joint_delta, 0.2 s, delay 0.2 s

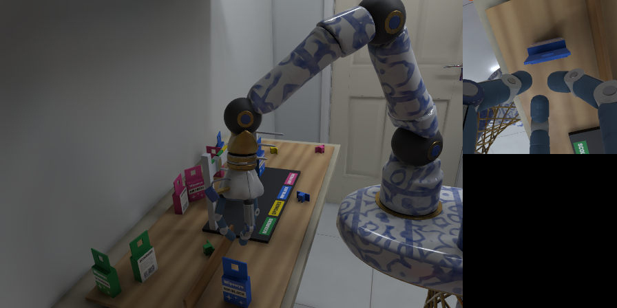R joints -48 21 -9 104 17 48 76, 397 341 186, 1 22 -98, 68 -72 -16, 17, tips 0 -17 146, 14 8 145, -14 8 145. Torso joints 582. Base. Camera 146 926 673, 36 -83 -42, -93 -37 -7

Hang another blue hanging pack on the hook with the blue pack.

R449582494339382651511505t500498501i502501501m497501501 B500500500
